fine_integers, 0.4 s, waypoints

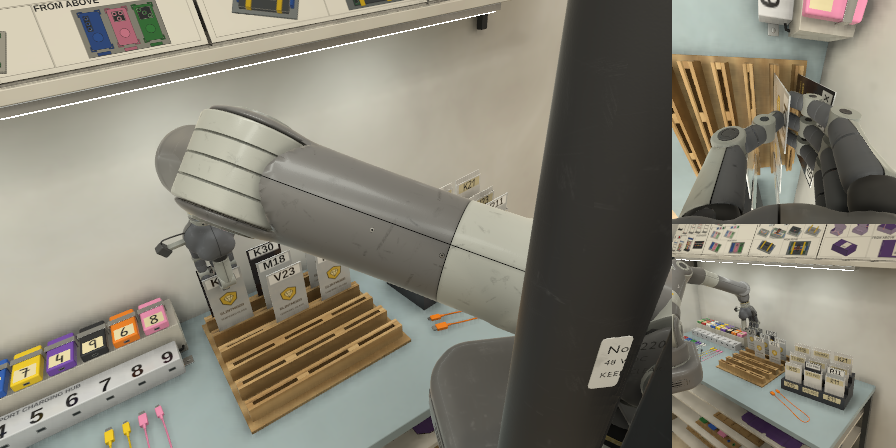R 527 538 179, 16 9 -98, 87 46 19, 0, tips 0 -10 175, 30 9 177, 0 9 177, -30 8 177. Camera -204 263 735, 85 2 -53, -5 -99 -11
52702,53762,17863,15593,26060,2454,0,0,-1045,17471,3034,921,17711,0,896,17699,-3034,848,17736

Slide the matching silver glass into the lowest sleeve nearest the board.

51656,52816,22863,15615,26064,2452,0,0,855,16444,3034,-106,17256,0,20,17327,-3034,-210,17299
